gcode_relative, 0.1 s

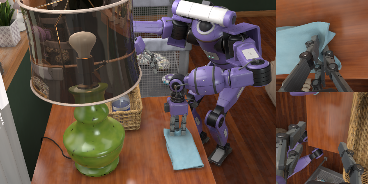R 599 -62 883, -21 40 -89, 49 -75 -45, 80. L 639 155 653, 10 10 -99, -65 -74 -14, 3. Camera 1663 843 1652, -63 -57 -54, -66 75 -2

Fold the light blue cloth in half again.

T2 G91 G1 X-5.2 Y-5.5 Z2.0 A-0.2 B0.5 C0.0 S4.0
